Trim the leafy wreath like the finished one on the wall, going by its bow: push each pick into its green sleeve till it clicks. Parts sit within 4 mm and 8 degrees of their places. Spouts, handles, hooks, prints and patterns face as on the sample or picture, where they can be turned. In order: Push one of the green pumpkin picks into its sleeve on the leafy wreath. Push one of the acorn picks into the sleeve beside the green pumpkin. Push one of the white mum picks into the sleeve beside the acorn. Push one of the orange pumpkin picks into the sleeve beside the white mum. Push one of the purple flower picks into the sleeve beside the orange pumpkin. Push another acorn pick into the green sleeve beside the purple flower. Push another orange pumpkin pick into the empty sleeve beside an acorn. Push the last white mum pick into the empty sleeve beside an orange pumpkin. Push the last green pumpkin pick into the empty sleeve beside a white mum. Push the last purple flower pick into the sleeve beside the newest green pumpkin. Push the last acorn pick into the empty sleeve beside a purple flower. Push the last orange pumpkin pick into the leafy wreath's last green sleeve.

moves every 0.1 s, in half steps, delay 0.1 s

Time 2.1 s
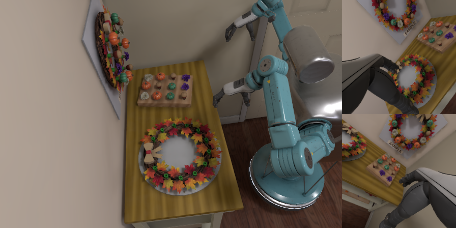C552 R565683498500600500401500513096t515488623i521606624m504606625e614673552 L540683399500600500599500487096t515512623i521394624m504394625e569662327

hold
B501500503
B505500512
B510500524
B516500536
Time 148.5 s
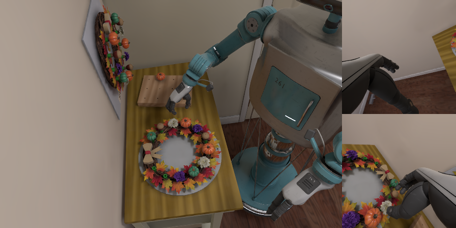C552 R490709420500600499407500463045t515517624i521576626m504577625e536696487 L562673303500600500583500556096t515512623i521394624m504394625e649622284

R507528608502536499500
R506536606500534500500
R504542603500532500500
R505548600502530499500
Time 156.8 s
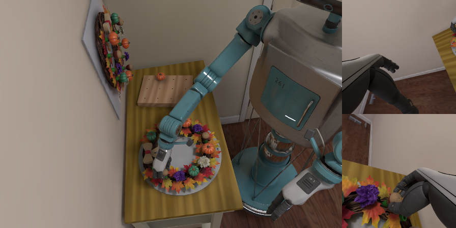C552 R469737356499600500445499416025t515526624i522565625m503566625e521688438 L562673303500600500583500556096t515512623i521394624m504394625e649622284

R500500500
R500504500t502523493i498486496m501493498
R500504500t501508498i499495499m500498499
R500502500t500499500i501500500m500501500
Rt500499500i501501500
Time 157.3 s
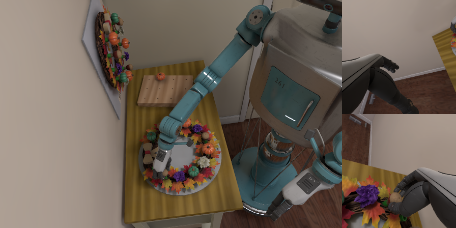C552 R469738356499600500446499416027t516525624i522566626m503567625e521688437 L562673303500600500583500556096t515512623i521394624m504394625e649622284

Rt500498500m500502500
Rt500498500i500502500m500502500
Rt500498500m500502500
Rm500501500
R500498500t500498500i499503500m500502500
R500480500t500498500i499504500m501503500
R499458507500502500500
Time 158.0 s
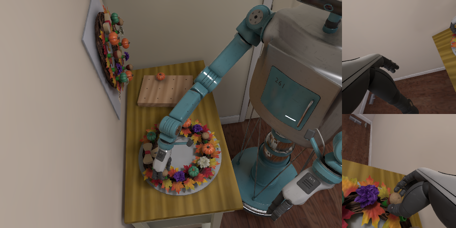C552 R469737356499600500446500416033t515522625i522569626m503570625e521688437 L562673303500600500583500556096t515512623i521394624m504394625e649622284

R497440531500508500500
R495434562500512500500t500499500i499502500m500502500
R495438585500516500500t500493500i500507500m500507500
R493446595499520498500t500488500i500512500m500512500
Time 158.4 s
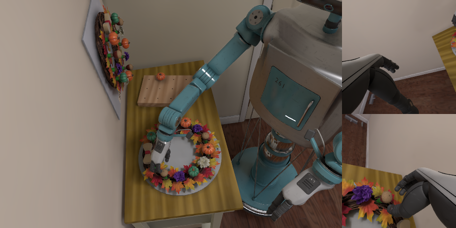C552 R468727362498600500442499419038t515520624i521573626m504573625e519688444 L562673303500600500583500556096t515512623i521394624m504394625e649622284

R494454601501522497500
R494458604502524499500m500506500
R492462605502526499500
R493466607501528497500
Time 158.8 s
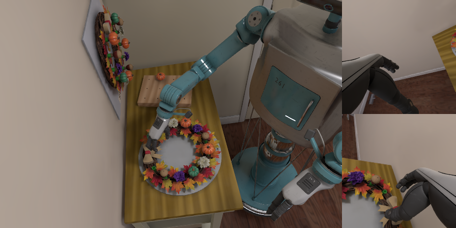C552 R467716383498600500430499429060t515509625i521584626m504584625e519689460 L562673303500600500583500556096t515512623i521394624m504394625e649622284

R492472610499530498500
R492476610500530500500
R492480610502532499500
R492484610502532499500
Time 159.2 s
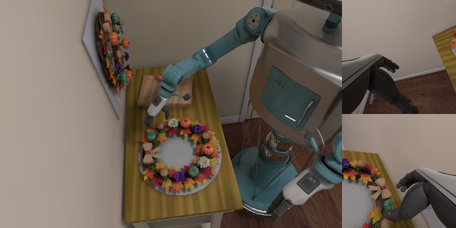C552 R466710405499600500417499445061t515509625i521585626m504585625e522689477 L562673303500600500583500556096t515512623i521394624m504394625e649622284

R491490612502532499500
R491496612500534500500
R493500611500534500500
R493504611502534499500
